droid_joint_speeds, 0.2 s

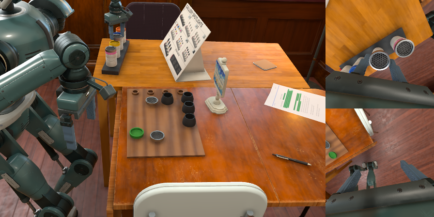R joints 109 67 -83 107 -75 111 -137, 400 -330 319, 1 0 -100, 0 -100 0, 110. L joints 75 123 -83 109 95 -82 -51, 186 595 157, 0 1 -100, -60 -80 -1, 54. Torso joints 339. Base. Camera 693 -911 838, -13 80 -58, 98 20 5

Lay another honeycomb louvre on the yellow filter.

[0.00, 0.00, 0.00, 0.00, 0.00, 0.00, 0.00, 0.00, 0.00, 0.09, -0.10, -0.09, 0.01, 0.08, -0.17, 0.57, 0.000, 0.000, 0.000, 0.00]
